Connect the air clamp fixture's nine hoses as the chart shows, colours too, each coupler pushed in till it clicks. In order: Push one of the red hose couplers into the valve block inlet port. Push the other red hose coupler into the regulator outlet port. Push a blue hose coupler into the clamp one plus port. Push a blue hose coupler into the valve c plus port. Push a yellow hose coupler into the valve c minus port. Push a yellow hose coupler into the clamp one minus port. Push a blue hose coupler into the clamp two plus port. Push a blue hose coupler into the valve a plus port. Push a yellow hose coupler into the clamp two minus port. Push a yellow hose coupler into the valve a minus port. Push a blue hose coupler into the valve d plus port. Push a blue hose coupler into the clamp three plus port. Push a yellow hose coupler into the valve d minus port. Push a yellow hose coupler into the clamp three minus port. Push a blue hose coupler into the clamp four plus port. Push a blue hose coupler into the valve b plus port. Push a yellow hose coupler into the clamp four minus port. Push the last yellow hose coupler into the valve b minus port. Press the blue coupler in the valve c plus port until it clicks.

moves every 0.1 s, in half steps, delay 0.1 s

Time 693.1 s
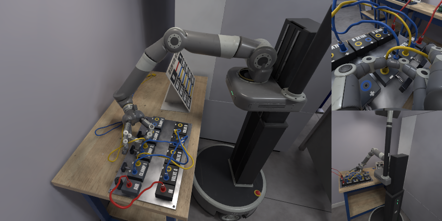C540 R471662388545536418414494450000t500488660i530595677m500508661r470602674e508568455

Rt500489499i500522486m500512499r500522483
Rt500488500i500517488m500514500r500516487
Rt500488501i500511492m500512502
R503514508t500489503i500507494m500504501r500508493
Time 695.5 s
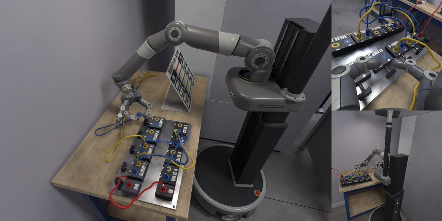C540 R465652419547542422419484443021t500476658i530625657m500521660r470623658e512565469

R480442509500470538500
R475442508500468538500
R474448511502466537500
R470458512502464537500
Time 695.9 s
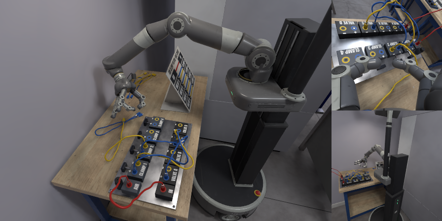C540 R460640422549557434443464426021t500477658i530625657m500521660r470623658e513555464

R465468514500464538500
R458482519502464535500
R451492523503462533500
R450500521502462531500
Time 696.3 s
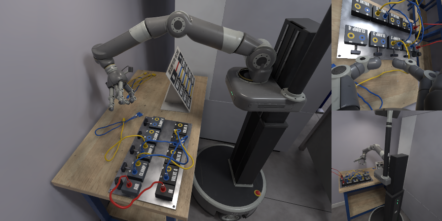C540 R453634425548570447473454416021t500477658i530625657m500521660r470623658e513553459

R451506519502460531500
R460518518504458530500
R467530514503458528500
R475542507503458527500
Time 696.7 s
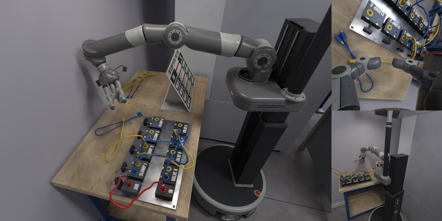C540 R441637431543583464516454413021t500477658i530625657m500521660r470623658e509563453

R481552507505458526500e499496479
R485558505507456525500e502486480
R485558505507454525500e500482475
R484558503508454523500e502484463
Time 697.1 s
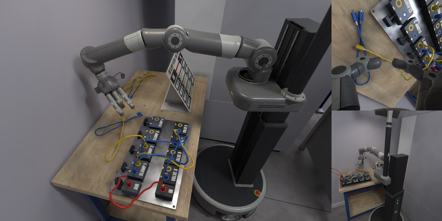C540 R437648433536591480553463424021t500477658i530625656m500521660r470623658e509565449

R485558505507456521500e503486454
R487560505509456520500e503486446
R487558505510458518500e506490445
R491556503507466514500e505498452
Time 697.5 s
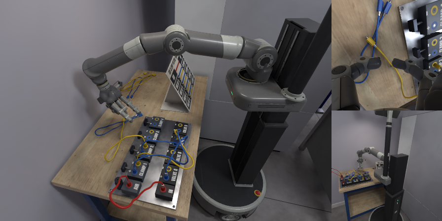C540 R434661434527596497580476446021t500477658i530625656m500521660r470623658e509563439

R493552504506478511500e503506461
R497540503504488507500e502508474
R498524501e500508487
R500512500e499506492
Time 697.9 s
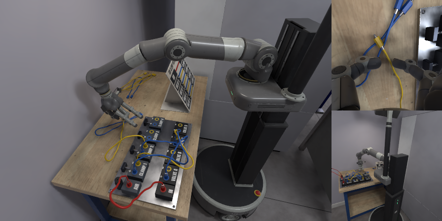C540 R432671435521598504589482458021t500477658i530625656m500521660r470623658e509565432

hold
hold
hold
R503504503500488500500m500499500r500501499
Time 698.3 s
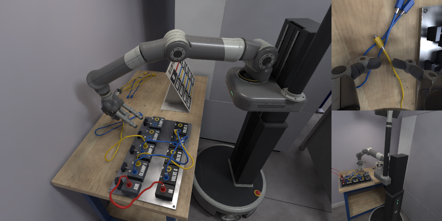C540 R432672435521598504589483458021t500477658i530625656m500521660r470623658e509566430

R505508502500476500500t500504498i500497503m500492496r500499500
R505510502500470500500t500502500i500500501m500497500r500502498e504498480
R505512502500468500500t500504498i500498502m500494497r500502498e505498477
R507514502500468500500t500509496i500495504m500487494r500500499e505496479
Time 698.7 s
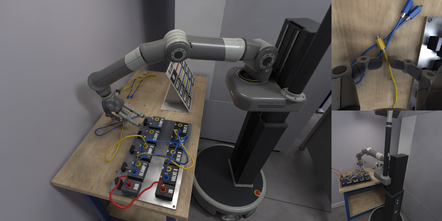C540 R433673435520598508595483475015t500479657i530625657m500517659r470620661e510565428

R506512504500468500500t500501500i500500499m500498500r500504497e507496477
R505514502500474500500t500504498i500501499m500494498r500501499e505500479
R503520501501482502500t500497503i500505496m500508505r500508493
R501524502500490500500i500505496r500505496
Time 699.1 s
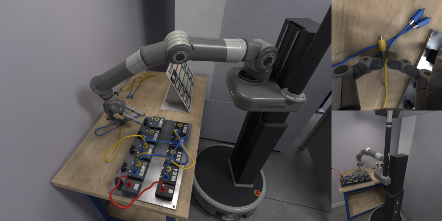C540 R434677436518598511598482496004t500483655i530618663m500510656r470619662e510565424

R501524502500496500500i500505496
R500518500i500504496
R502512499i500503497r500501499
R500504500i500504497
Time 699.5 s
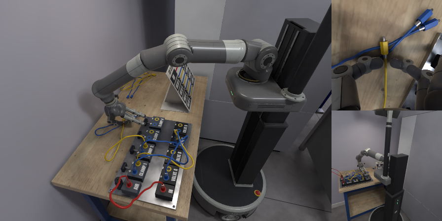C540 R434681436517598512598483499013t500481658i530622660m500517660r470624657e510568423

Ri500505496
R500500500i500503497
hold
Rt500504500m500496500
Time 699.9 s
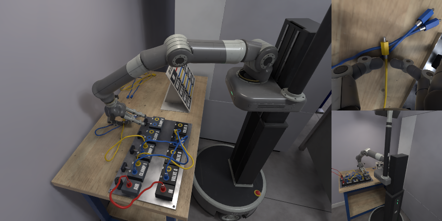C540 R434682436517598512599483499013t500481658i530624658m500517660r470625657e510568423

R500498500t500505500m500495500
R503496501m500495500
Rt500504500m500495500
Rt500504500m500495500
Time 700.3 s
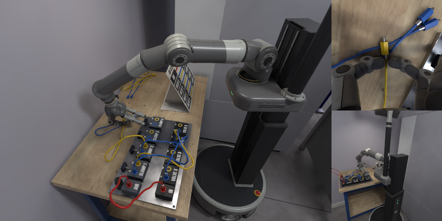C540 R435681436517598512599483499004t500485658i530622660m500512660r470625657e510568423

Rt500504500m500495500
Rt500499500m500495500
Rm500494500
Rt500501499m500497499
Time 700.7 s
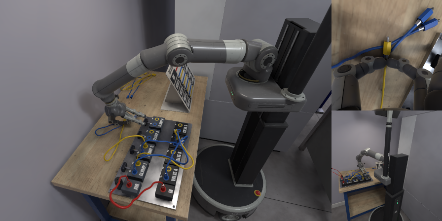C540 R435681436517598512599483499000t500486659i530622660m500508661r470625657e510568423

Rt500508496i500501499m500490493r500497503
R500498500t500513493i500497503m500484488r500493506
R500494500t500511494i500493506m500487491r500493506
R500488500i500491507r500492506
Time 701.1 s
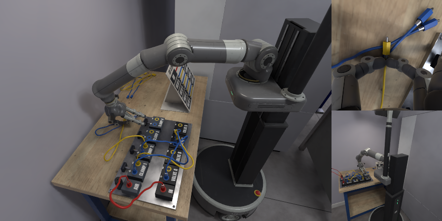C540 R435681436517598512599483499000t500486659i530619662m500507661r470621661e510567423

R500480500i500492506m500486491r500492506
R500474500i500494504r500492506
R500466500i500496503r500492505
R500462500i500495503r500492505
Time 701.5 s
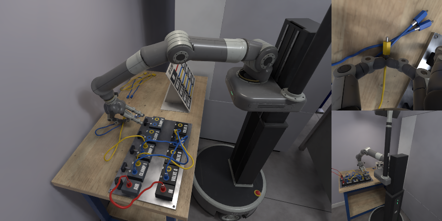C540 R435676436517598512599483499000t500486659i530610669m500507661r470611668e511565423

R500468500r500493505
R501478502i500498501r500492504
R501490502i500497502r500496502
R500496500i500496502r500500499
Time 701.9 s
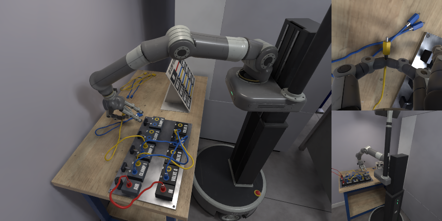C540 R435670436517598512599483499000t500486659i530606671m500507661r470601674e512560422

Rr500497501
Ri500498501
Ri500497501r500494503
Rr500495502e498496511
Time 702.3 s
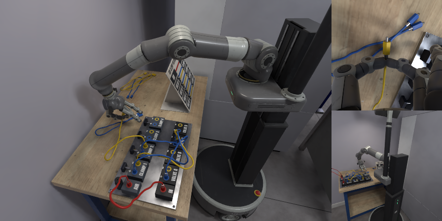C540 R435670436517598512599483499000t500486659i530602673m500507661r470598675e512560422

Ri500497501
Ri500496502e498494518
R505494496i500496502
R521476487e513460500
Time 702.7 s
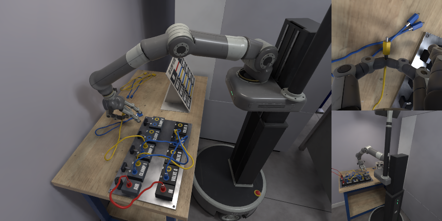C540 R435670436517598512598483499000t500486659i530598675m500507661r470594676e512559425

R540456474
R555436464t500511493m500484489
R567424456t500513492m500481487r500501500
R573420454t500515491m500479485
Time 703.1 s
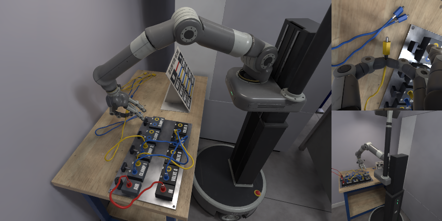C540 R444659430516598512599484500000t500486659i530595676m500507661r470594676e517545422

R575418453t500516490m500476483
R575418453499502498500t500518488m500474480
R572418452497506497500t500519487m500472479e566420496
R573418454490512497500i500499500e567424511
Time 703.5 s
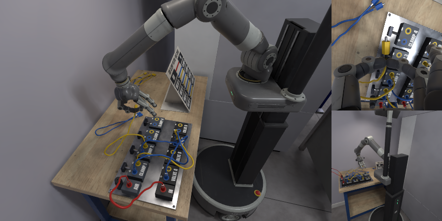C540 R461641419516598511599484498000t500487659i530595676m500508661r470595676e532524416

R572422452485518499500e571428516
R573428443481526500500e573434521
R570438432479530501500
R566450420477532502500m500472478
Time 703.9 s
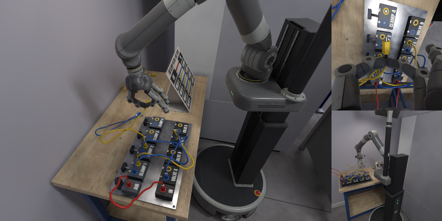C540 R477625407514599497598485484000t500487659i530594676m500507661r470595676e549507419

R562462411476532504500r500499500
R562470404477530506500
R561476401477530508500
R558478399477530508500
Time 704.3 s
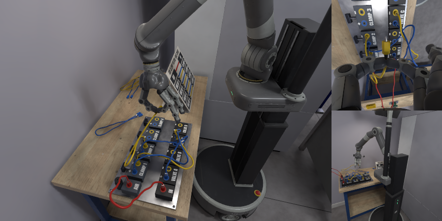C540 R491617386506597478592486464000t500487659i530594676m500507661r470594676e565497423

R562482403478530510500
R567490405479530512500
R574500409479532513500
R580516419480532515500
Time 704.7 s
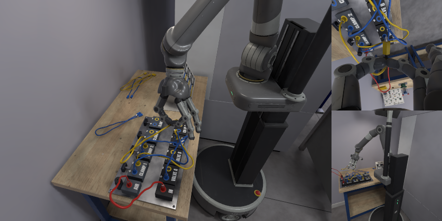C540 R505614364491592463583486445000t500487659i530594676m500507661r470594676e579491426

R576524438484528514500
R548516467490516508500
R521506487495506504500
R507504496497504503500
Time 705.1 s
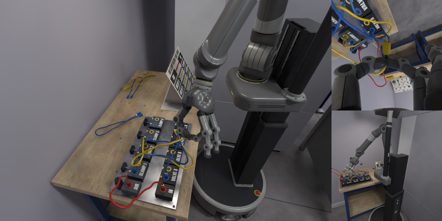C540 R518618353477587457573486433000t500487659i530594676m500507661r470594676e588489428

R509504495497502503500
R511504494497502503500
R509504495496504501500t500517488i500499500m500474481
R509504495498504501500t500514491i500497501m500479486r500497501
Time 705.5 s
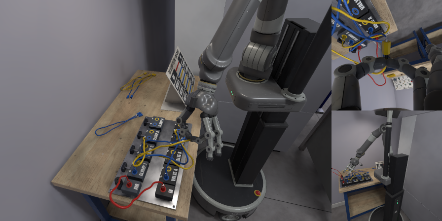C540 R519619352474586456572487432000t500487659i530594676m500507661r470594676e589489429

R509504495499504503500t500511493m500484490
R511504494t500510494i500499501m500485491r500499501
R511504494499502503500t500512493i500501500m500483489r500501500
R509504495497504503500t500510493m500485490
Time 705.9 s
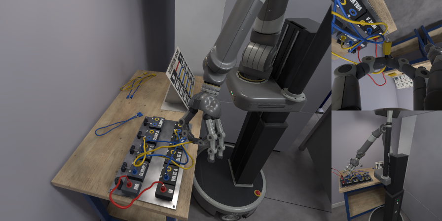C540 R521620350472585455570487430000t500487660i530592677m500508662r470592677e589489428

R509504495497504503500i500501499r500501499
R509504497499504503500t500511493i500501499m500484490
R509506497499504503500
R511508494499504503500i500501500r500501500e489502506
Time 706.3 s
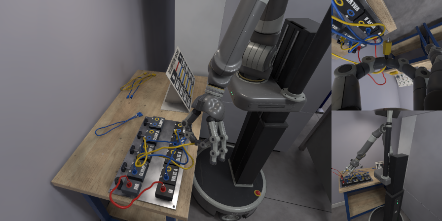C540 R523621349468584455568487428000t500487660i530593676m500508662r470593676e589489428

R509508497499504503500e482502510
R509504497496504501500e483500512
R511500494497504503500e486500513
R516508492498508505500e478504510
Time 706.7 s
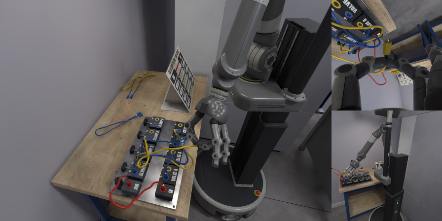C540 R525622348465582455566487426000t500487660i530594677m500508662r470594676e586489430

R522512490496512508500m500483489e468506507
R523512486493512509500e470506498
R525512485493514509500t500513491m500481487e476508487
R526514485492514509500t500515490m500478485e480510477
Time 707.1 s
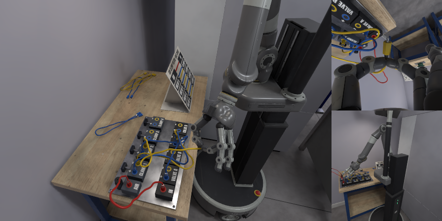C540 R529625346457578455560488421000t500487660i530594677m500508662r470594677e581490431

R525518487493516511500t500517488m500475482e474514467
R523526488493520515500t500518487m500473479e462522445
R525536492491524518500t500519486m500471478e454534421
R523540492492526520500
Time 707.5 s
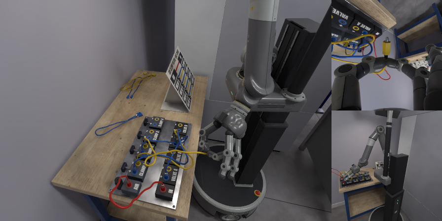C540 R534630344443571458548488413000t500487660i530594677m500507661r470594677e574494423

R518546496493528522500
R511552502493528522500t500520486
R508558506495528523500
R506562506496532525500
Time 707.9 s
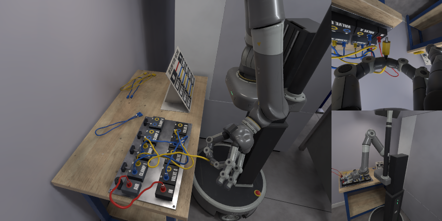C540 R537640343426559468531488406000t500487660i530594677m500507661r470594677e564506400

R505566509496534527500
R498568511497532528500
R488564515499530528500
R472546516500524519500
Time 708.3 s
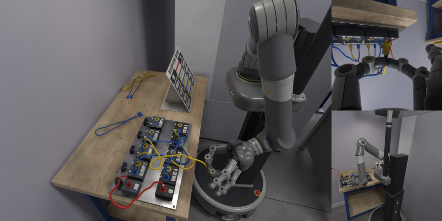C540 R537654346410542487509489401000t500487660i530594677m500507661r470594677e566529373

R455524516499514511500
R443508518t500520485
R438498517t500519486m500473480
R438496515500500500500t500516489i500499500m500477484r500499500
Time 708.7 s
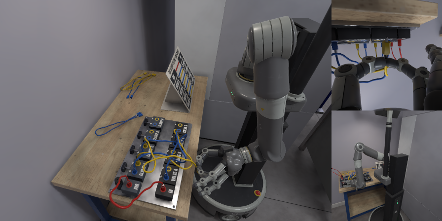C540 R528659349407536495501489401000t500487660i530594677m500507661r470594677e566540366

R439496515t500513491i500497501m500482488r500497501
R441496514t500511492i500498501m500484490r500498501
R446496514i500501500r500501500e468492524
R448496516e468494524
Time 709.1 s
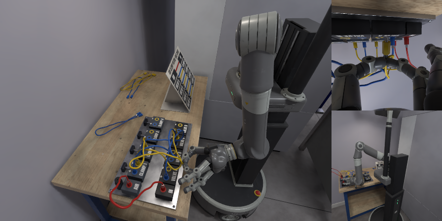C540 R513658352407535496501489401000t500487660i530592677m500507662r470592677e559538370

R448496514
R450496513
R452496514
R458498512
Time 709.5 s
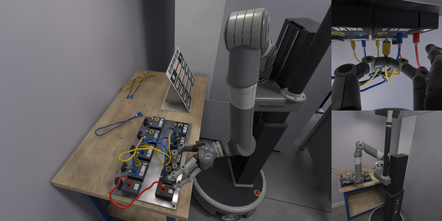C540 R502657355407535496501489401000t500487660i530594677m500507662r470594677e553536375

R465502510
R475502508i500501499
R485502505
R492502503
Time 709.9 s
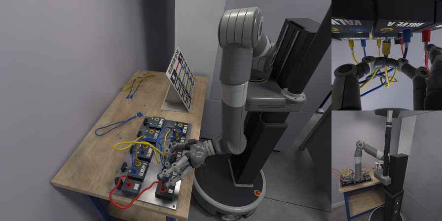C540 R495657357407535496501489401000t500487660i530594677m500507662r470594677e550536378

Rt500513491m500482488r500501499
Rt500515490m500479486
Rt500516489m500477484
Rt500518487m500474481
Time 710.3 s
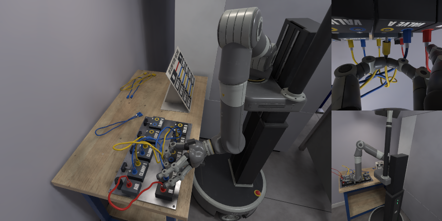C540 R495657357407536495501489401000t500487660i530595676m500507662r470594676e549536379

R498500501t500519486m500472479
Rt500520485m500471477
Rm500471478
hold
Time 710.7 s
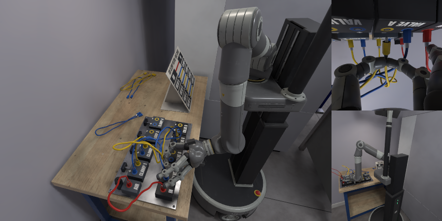C540 R495657357407536495501489401000t500487660i530595676m500507661r470595676e549536379

hold
hold
hold
hold
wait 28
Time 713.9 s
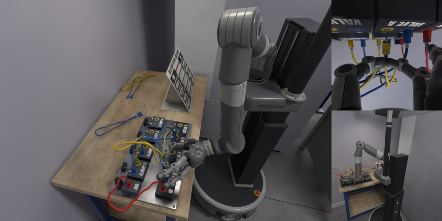C540 R495657357407536495501489401000t500487660i530595676m500507661r470595676e549536379

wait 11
Ri500499501
hold
hold
hold
hold
hold
hold
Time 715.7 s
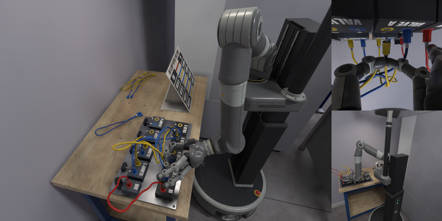C540 R495657357407536495501489401000t500487660i530596676m500507661r470595676e549536379

hold
hold
hold
hold
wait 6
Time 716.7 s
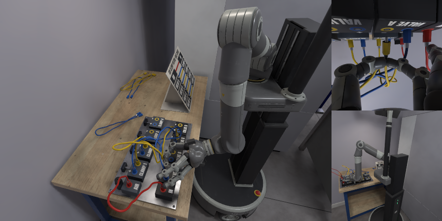C540 R495657357407536495501489401000t500487660i530596676m500507661r470595676e549536379

hold
hold
hold
hold
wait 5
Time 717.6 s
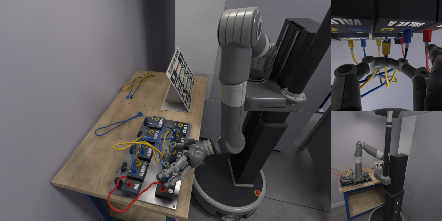C540 R495657357407536495501489401000t500487660i530596676m500507661r470595676e549536379

hold
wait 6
R498500501500494500500
R499500503500486500500e509496497
R499500504500484500500
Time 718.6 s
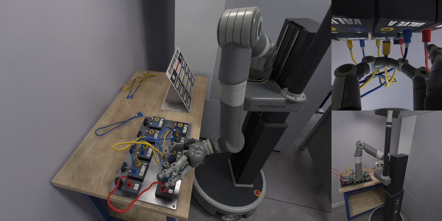C540 R494657357407535492505489401000t500487660i530595676m500507661r470595676e549536379

R501500502500486500500t500519486i500499500m500473480r500499501e514494493
R499500503500492500500t500516489i500498501m500477484r500498501
R500500500500496500500
Rt500513492i500497501m500482489r500497501
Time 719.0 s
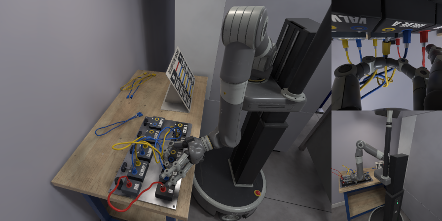C540 R495658357408535483514489402000t500487660i530594677m500507662r470594677e552535378

Rt500511492i500499500m500484490r500499501
hold
Ri500502499r500501499
R500502500i500502499r500501499
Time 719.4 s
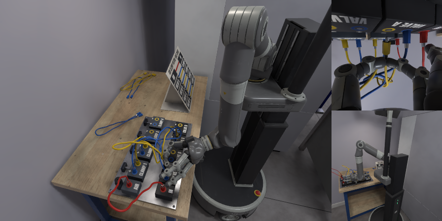C540 R495658357408535483514489402000t500487660i530592677m500507662r470593677e552535378

R501512496e508510487
R502516493e511514482
Ri500501500r500501500
R500502500
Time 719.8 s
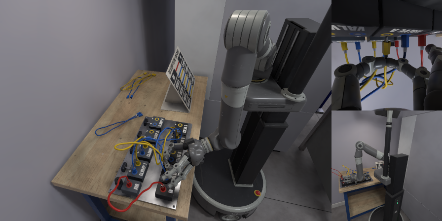C540 R495660356408535483514489402000t500487660i530594676m500507662r470593677e553537375

hold
hold
hold
Re507500496
